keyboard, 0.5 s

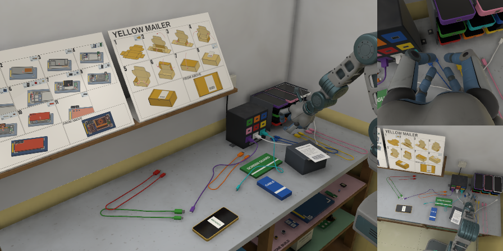R 426 759 1436, -28 72 64, 86 49 -18, 32, tips 0 -26 158, 26 0 157, 0 26 157, -26 0 157. Base. Camera 854, -1 47 88, 100 1 0

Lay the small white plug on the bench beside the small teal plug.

> d92 f16 w75 i1 e11
